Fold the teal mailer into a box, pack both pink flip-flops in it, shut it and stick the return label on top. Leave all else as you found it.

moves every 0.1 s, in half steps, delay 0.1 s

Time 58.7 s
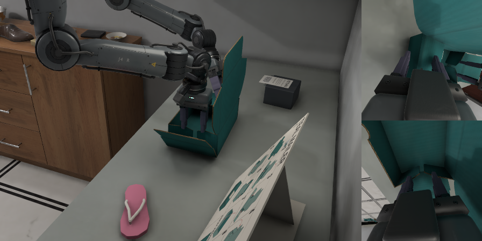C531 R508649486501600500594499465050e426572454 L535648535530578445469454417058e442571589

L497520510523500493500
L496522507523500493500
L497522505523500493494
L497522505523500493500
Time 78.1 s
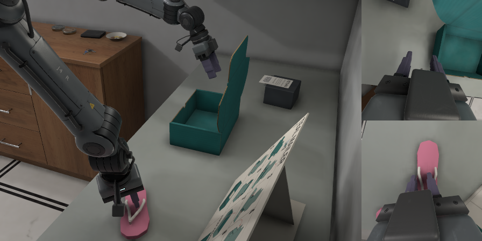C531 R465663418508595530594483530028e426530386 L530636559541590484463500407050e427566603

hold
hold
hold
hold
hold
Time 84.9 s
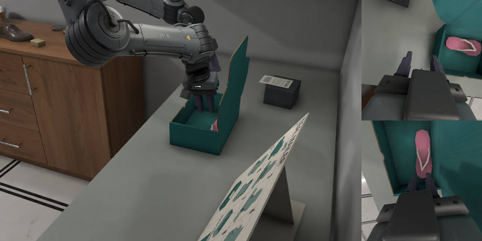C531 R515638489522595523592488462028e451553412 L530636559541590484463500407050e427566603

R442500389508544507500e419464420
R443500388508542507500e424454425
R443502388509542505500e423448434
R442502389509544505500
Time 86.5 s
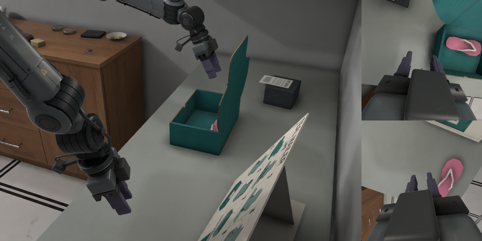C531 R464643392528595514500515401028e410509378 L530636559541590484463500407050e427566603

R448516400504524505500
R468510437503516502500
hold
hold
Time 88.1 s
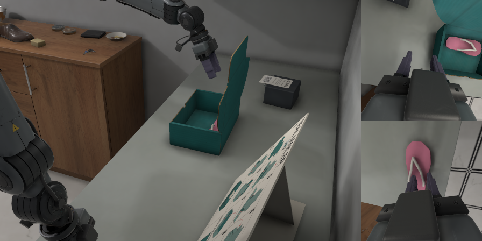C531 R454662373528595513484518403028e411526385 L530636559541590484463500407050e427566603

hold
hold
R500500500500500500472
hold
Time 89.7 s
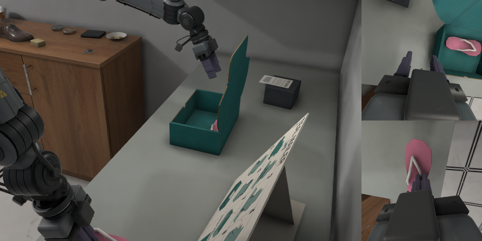C531 R453642373528595512484517403006e409504377 L530636559541590484463500407050e427566603

R502484501
hold
hold
R518498541498482499500
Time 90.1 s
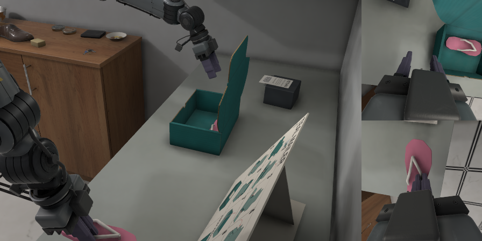C531 R454640374528595513484518403006e410502377 L530636559541590484463500407050e427566603

R538496585497464498500
R549496606497456498500
R547496602497456498500
R543494600497456498500
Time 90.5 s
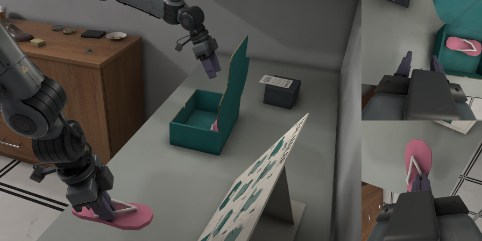C531 R463639394525595518514515402006e411505377 L530636559541590484463500407050e427566603

R545494601497456498500
R545496601497456498500
R545496601496456500500
R543496600496456500500
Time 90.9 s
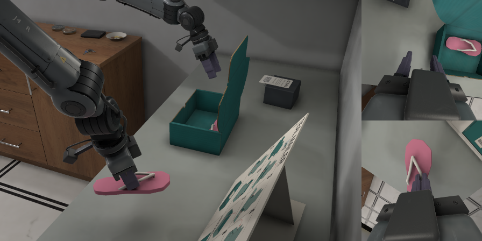C531 R472638416519596522546511412006e414515379 L530636559541590484463500407050e427566603

R546494599497458498500
R545494601497458498500
R543496600497456498500e551562528
R543496600497456498500
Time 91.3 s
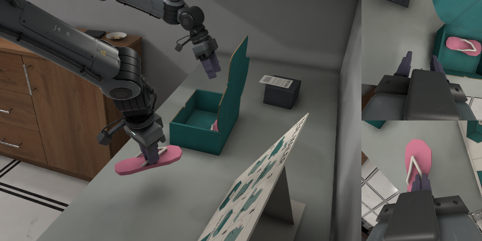C531 R482637438513596525573508432006e422528385 L530636559541590484463500407050e427566603

R544494598496458500500
R543494600496458500500
R544496598497456498500
R544496598497456498500
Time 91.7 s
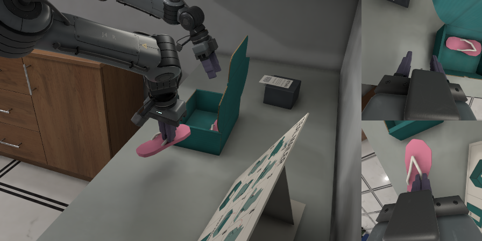C531 R492636460506597525591505459006e437542395 L530636559541590484463500407050e427566603

R544496598496458500500
R544496598497466501500
R544498598498474499500
R544502598498484499500
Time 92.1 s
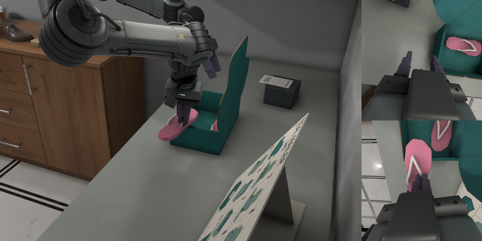C531 R502635481500597523599504485006e455550411 L530636559541590484463500407050e427566603

R546504599
R546504599
R544508598
R542530590
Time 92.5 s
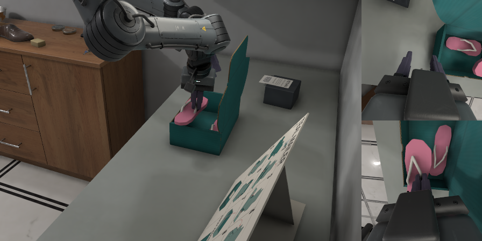C531 R512636503499597523599504487006e468554430 L530636559541590484463500407050e427566603

R536552577
R520564544
R506570513
R499574495
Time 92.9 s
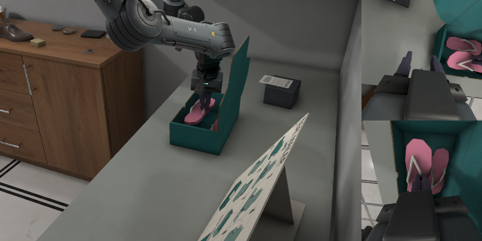C531 R518647514499597523599504487006e473555443 L530636559541590484463500407050e427566603

R498570496
R499546497
R501522498
R501512498
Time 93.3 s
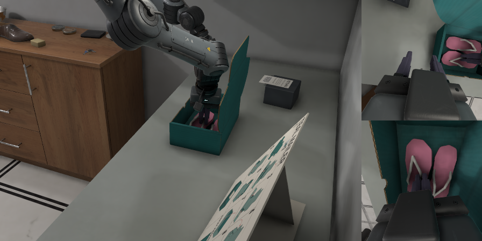C531 R517660514499597523599504487006e472557449 L530636559541590484463500407050e427566603

R500510500500500500516
R498508499
hold
hold
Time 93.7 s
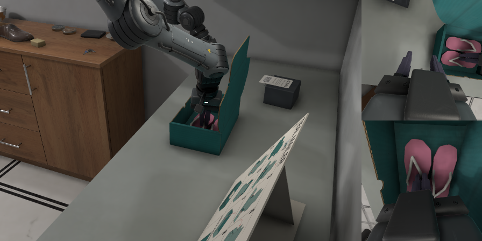C531 R518661514499597523599504487006e472557450 L530636559541590484463500407050e427566603

hold
hold
hold
hold
R500492500
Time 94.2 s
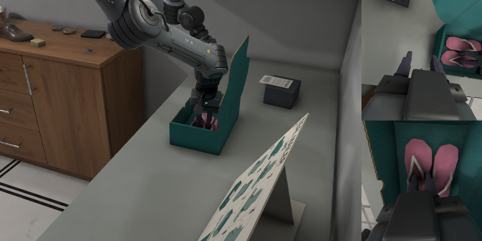C531 R517662514499597523599504487022e472557450 L530636559541590484463500407050e427566603

R500454500
R500414500e504488454
R501396498e509484454
R495398492500500500528
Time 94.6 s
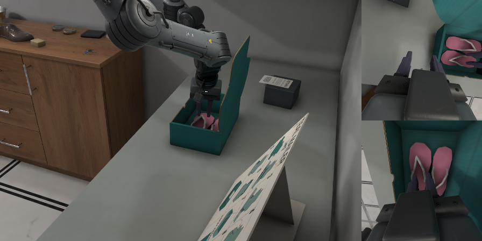C531 R517646513500597523599503487022e473555442 L530636559541590484463500407050e427566603

R465426465498502499500
R430458433498504496500
R412480413496506495500
R413490407495506492500
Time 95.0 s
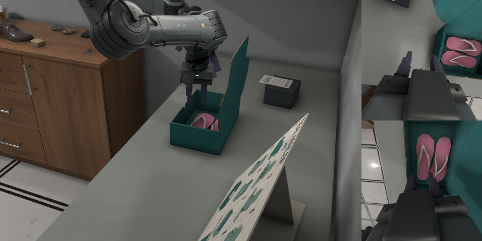C531 R505634501503598521599500484047e462555425 L530636559541590484463500407050e427566603

R424496404493510489500
R434500403490514482500
R457502419485520477500
R479500437481524473500
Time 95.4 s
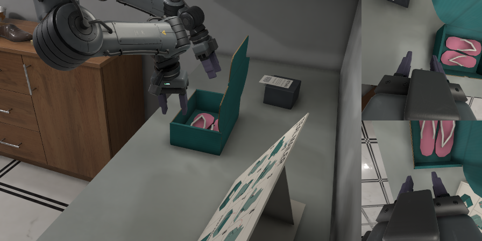C531 R491634481518598512596486474050e444550405 L530636558541590484463500407050e427566603

R492498451480524472500e477466456
R491498464486516480500e501470470
R497500482493506491500
hold
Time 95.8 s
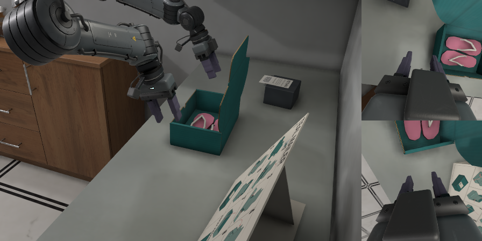C531 R490634474532595499589469466050e441545399 L530636559541590484463500407050e427566603

hold
R502500501
hold
R500498500 L500498500
R500488500e500488500 L500488500e501488498
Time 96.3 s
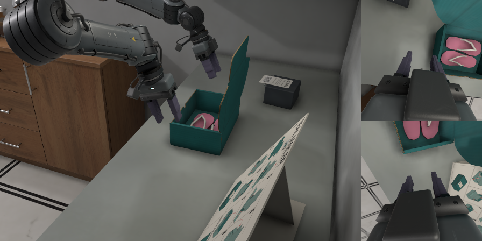C531 R490633474532595499589469466050e441545399 L530636559541590484463500407050e427566603

R500474500e500472500 L500474500e501472498
R500460500e500462500 L500460500e501460498
R500450500e496460500 L500450500e498458499
R500450500e496458500 L500450500e498458499
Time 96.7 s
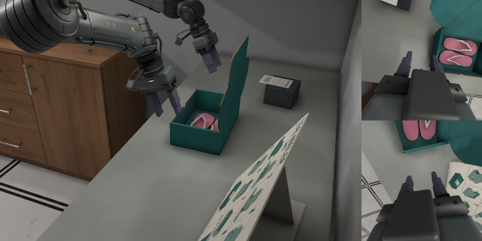C531 R490625474532595499589469466050e440538399 L530627559541590484463500407050e427558603

R500454500e500458500 L500456500e501458498
R500458500e500458500 L500458500e500460500
R502460501e500460500 L500460500e502460501
R500462500e502460501 L500462500e502460501
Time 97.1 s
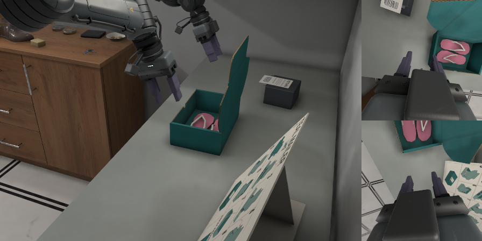C531 R490615474532595499589469466050e440528399 L530618559541590484463500407050e427549603

R499462502e502460501 L500462500e503460499
R500462500e500460500 L500462500e501460498
R500468500e502460501 L500468500e503460499
R500482500e503470502 L500482500e504470500
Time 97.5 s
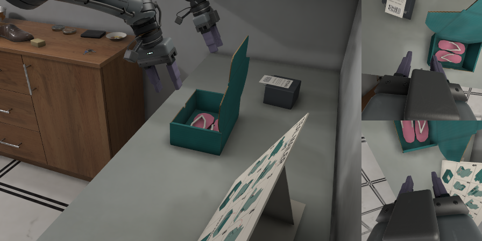C531 R490607474532595499589469466050e441519399 L530610559541590484463500407050e427540603

hold
hold
hold
hold
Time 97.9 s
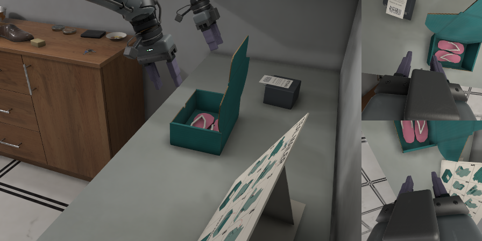C531 R490607474532595499589469466050e441518399 L530609559541590484463500407050e427539603

hold
R503498499
R513498501
R532498505499498497500e500512512
R552496507499498495500e499520521
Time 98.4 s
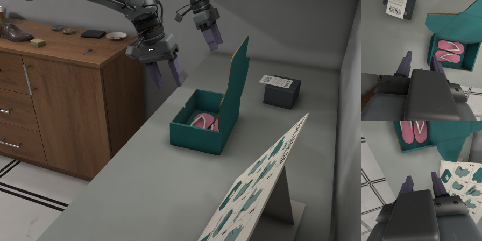C531 R493606474533594499589468466050e441519400 L530609559541590484463500407050e427539603

R566494506499498495500e500526528
R576492501499498497500e497530533
R578492497e496532539
R573494490e493532540
